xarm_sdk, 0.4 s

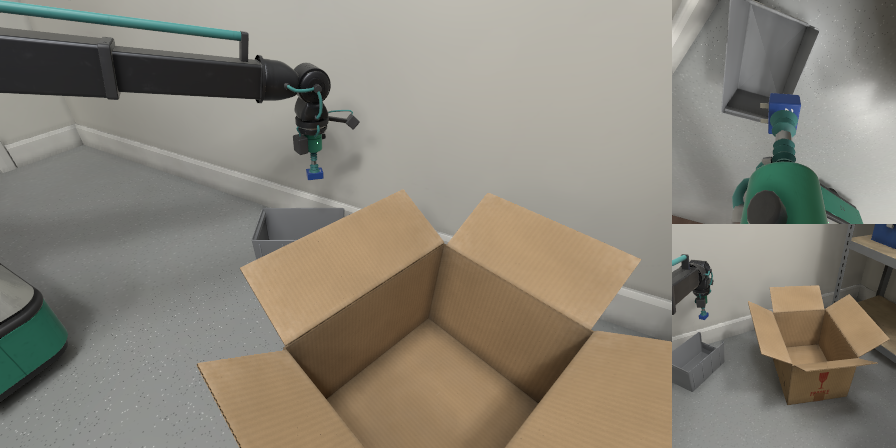R 766 -531 298, 1 1 -100, -48 -88 -1, 0. Camera 164 -945 672, 70 41 -59, 50 -86 -1
arm.set_servo_cartesian([766.4, -531.0, 297.8, -179.4, 0.0, -28.9])
arm.set_gripper_position(0)

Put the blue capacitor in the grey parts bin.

arm.set_servo_cartesian([788.1, -499.1, 210.0, -179.9, 0.0, -33.1])
